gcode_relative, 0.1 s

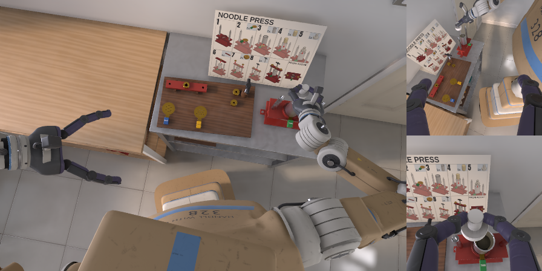R 381 -483 1093, 72 -38 -58, -47 -88 -1, 17, tips 0 -15 145, 0 18 146. L 289 97 1364, -3 -77 -64, -100 5 -1, 126, tips 0 75 146, 0 -74 147. Base. Camera 155 -79 1921, 19 -4 -98, -25 -97 0

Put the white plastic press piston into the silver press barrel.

T1 G91 G1 X-4.7 Y-7.1 Z-19.3 A0.0 B-0.4 C-1.3 S2.3
